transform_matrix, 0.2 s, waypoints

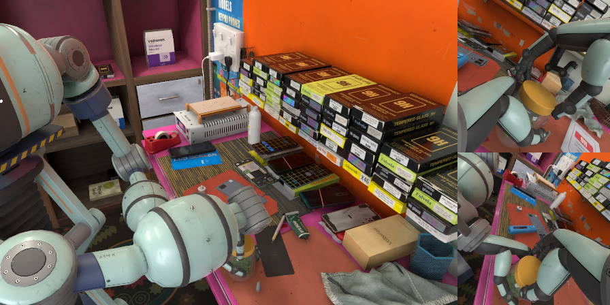R 531 143 97, 0 1 -100, -29 96 1, 61, tips 15 11 124, 23 92 125, 7 81 125, -10 40 61. L 553 134 41, 88 -25 -41, -28 -96 -2, 44, tips 17 -20 123, 21 -79 125, 5 -80 125, -12 -85 122. Camera 687 -360 671, -29 79 -53, 94 34 0
right matrix: -0.956 -0.292 0.002 0.531 -0.292 0.956 0.013 0.143 -0.006 0.012 -1.000 0.097; gripper: 0.061; thumb: 0.015 0.011 0.124; index: 0.023 0.092 0.125; middle: 0.007 0.081 0.125; ring: -0.010 0.040 0.061
left matrix: 0.388 -0.277 0.879 0.553 -0.126 -0.961 -0.247 0.134 0.913 -0.015 -0.408 0.041; gripper: 0.044; thumb: 0.017 -0.020 0.123; index: 0.021 -0.079 0.125; middle: 0.005 -0.080 0.125; ring: -0.012 -0.085 0.122

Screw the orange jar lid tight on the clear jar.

right matrix: -0.999 -0.044 0.008 0.532 -0.044 0.999 -0.004 0.141 -0.007 -0.004 -1.000 0.094; gripper: 0.040; thumb: 0.018 0.050 0.114; index: 0.023 0.067 0.124; middle: 0.006 0.060 0.119; ring: -0.010 0.041 0.058
left matrix: 0.397 -0.284 0.873 0.554 -0.130 -0.959 -0.253 0.135 0.908 -0.013 -0.418 0.038; gripper: 0.029; thumb: 0.017 -0.055 0.112; index: 0.021 -0.066 0.124; middle: 0.005 -0.066 0.122; ring: -0.012 -0.079 0.122
